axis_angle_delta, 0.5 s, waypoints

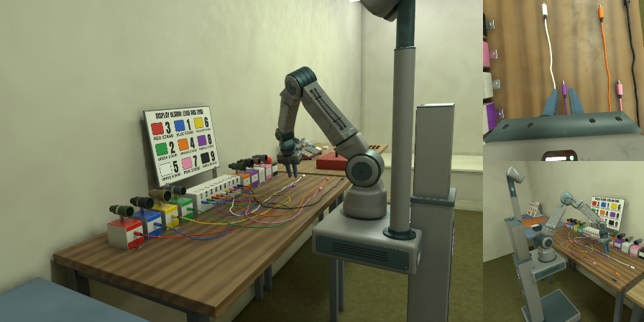R 475 -297 63, 0 -34 -94, -100 -2 1, 20. Base. Camera -230 1176 440, 55 -81 -18, -83 -55 -5

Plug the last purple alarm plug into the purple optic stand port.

position: -0.1 -0.2 -4.9; rotation: -0.68 -0.71 -0.19 0.4
base: 0.0 0.0 0.0
